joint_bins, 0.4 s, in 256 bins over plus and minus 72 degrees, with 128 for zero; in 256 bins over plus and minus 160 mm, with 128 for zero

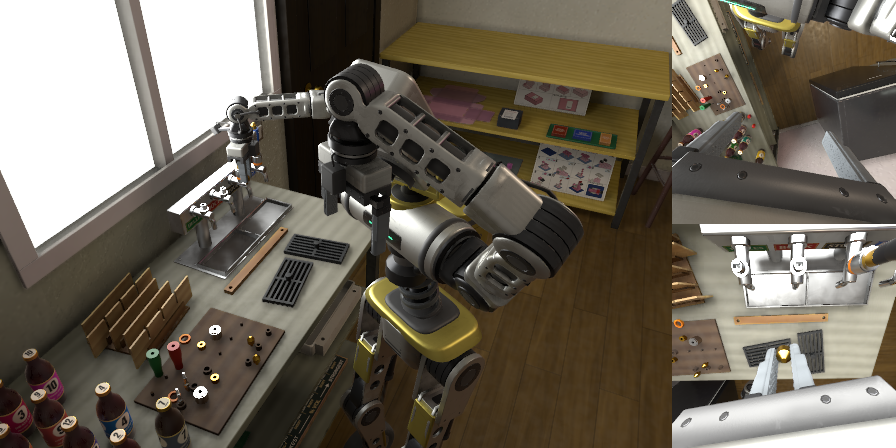R joints 79 131 -81 103 -83 89 21, 122 -611 303, 1 0 -100, -75 -66 -1, 18. L joints 154 32 -99 89 -33 115 -114, 280 136 643, 0 0 -100, 0 100 0, 110. Torso joints 484. Base. Camera 665 661 1124, -45 -67 -59, -82 57 -1

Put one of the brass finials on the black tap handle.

122 117 143 86 127 141 99 0 128 128 128 128 128 128 128 255 128 128 128 128
